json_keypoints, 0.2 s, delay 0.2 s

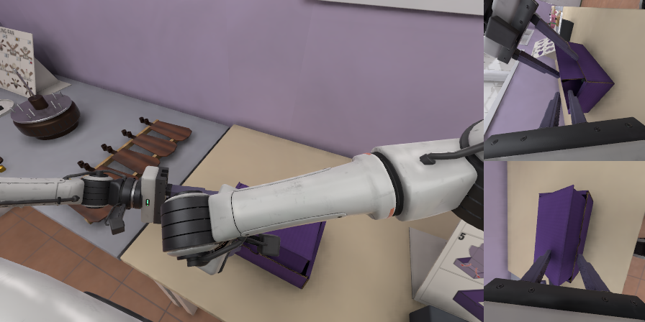R 367 116 110, 48 -5 -87, -87 10 -48, 66. L 411 197 116, 41 -87 -25, -33 11 -94, 20. Base. Camera 145 29 567, 65 25 -71, 36 -93 0
{"right": {"points": [308.9, 122.1, 215.3, 404.3, 111.6, 131.3, 329.2, 120.0, 89.4]}, "left": {"points": [361.0, 301.6, 146.3, 404.1, 198.9, 97.3, 417.3, 194.4, 134.6]}, "base": [0.0, 0.0, 0.000]}

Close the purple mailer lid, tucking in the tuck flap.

{"right": {"points": [309.6, 121.6, 214.1, 404.2, 111.1, 129.3, 329.3, 119.4, 88.2]}, "left": {"points": [350.5, 326.5, 152.8, 393.4, 223.7, 104.0, 406.6, 219.2, 141.3]}, "base": [-0.1, 0.0, 0.000]}
